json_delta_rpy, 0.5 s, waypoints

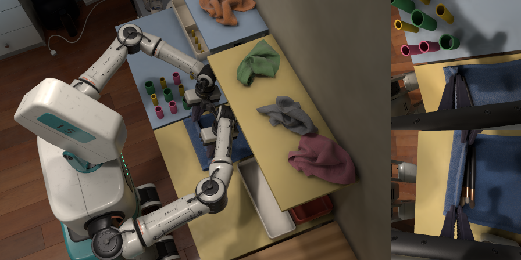R 438 50 55, -28 0 -96, 96 -1 -28, 6. L 440 220 55, -27 0 -96, 96 -1 -27, 5. Base. Camera 267 -600 1515, 9 46 -88, 93 -35 -9

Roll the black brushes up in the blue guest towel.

{"right": {"position": {"x": 25.8, "y": -0.8, "z": -6.8}, "rotation": {"roll": 0.3, "pitch": 2.0, "yaw": 0.0}, "grip": 0.04}, "left": {"position": {"x": 24.8, "y": -0.7, "z": -5.9}, "rotation": {"roll": 0.1, "pitch": 1.9, "yaw": 0.0}}, "base": {"forward": -0.1, "left": 0.0, "turn_left": 0.0}}
